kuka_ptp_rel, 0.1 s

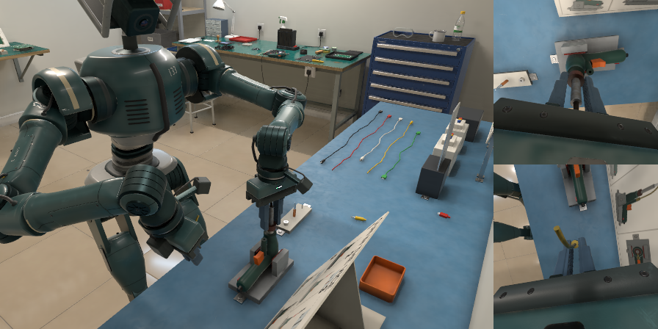R joints 64 43 -50 87 -89 97 -59, 508 -204 992, -5 41 -91, 99 13 1, 11. L joints 80 14 -79 78 -102 96 52, 508 26 947, 1 0 -100, -19 -98 0, 26. Torso joints 405. Base. Camera 954 -526 1477, -61 64 -47, 73 69 0

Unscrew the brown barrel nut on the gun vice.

R: GRIP(0.0)
L: GRIP(40.9)
